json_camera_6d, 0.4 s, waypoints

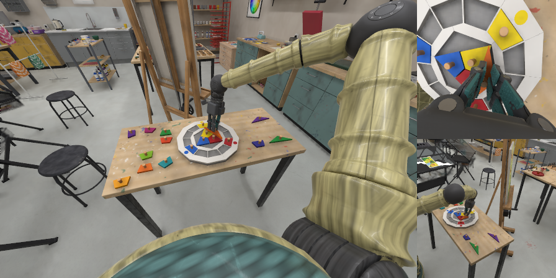R 25 -70 788, -11 81 58, 67 -37 64, 13. Base. Head -21 43. Camera 1348, 0 -73 -68
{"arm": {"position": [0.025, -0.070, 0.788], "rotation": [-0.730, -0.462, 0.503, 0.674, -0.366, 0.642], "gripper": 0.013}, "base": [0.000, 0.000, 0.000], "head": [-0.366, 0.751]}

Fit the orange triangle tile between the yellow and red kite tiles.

{"arm": {"position": [0.027, -0.068, 0.792], "rotation": [-0.730, -0.463, 0.503, 0.674, -0.366, 0.642], "gripper": 0.000}, "base": [0.000, 0.000, 0.000], "head": [-0.365, 0.751]}
